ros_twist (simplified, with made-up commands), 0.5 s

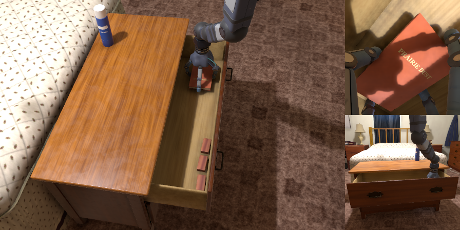R 236 -88 30, 0 0 -100, 82 57 0, 90, tips 0 -55 147, 91 0 145, 0 51 146, -91 0 145. Base. Camera -480 729 1158, 46 -40 -80, -70 -71 -5

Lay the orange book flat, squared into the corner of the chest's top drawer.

twist: {linear: {x: -0.001, y: 0.001, z: -0.010}, angular: {x: 0.00, y: 0.00, z: 0.00}}
gripper: {position: 0.075}
thumb: {thumb_x: 0.000, thumb_y: 0.000, thumb_z: 0.000}
index: {index_x: 0.000, index_y: 0.000, index_z: 0.000}
middle: {middle_x: 0.000, middle_y: 0.000, middle_z: 0.000}
ring: {ring_x: 0.000, ring_y: 0.000, ring_z: 0.000}
cmd_vel: {linear: {x: 0.000, y: 0.000}, angular: {z: 0.000}}
